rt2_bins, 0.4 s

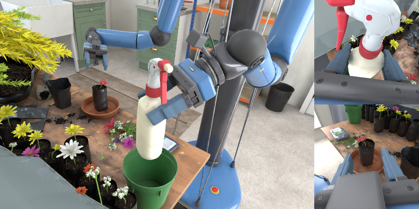R 393 -390 148, 60 76 -25, 80 -57 17, 60. L 647 66 273, 70 -51 -50, -59 -81 0, 63. Camera 950 281 518, -70 -46 -54, -58 81 7

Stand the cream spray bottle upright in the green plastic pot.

0 128 128 128 128 128 128 94 135 135 66 128 128 128 96
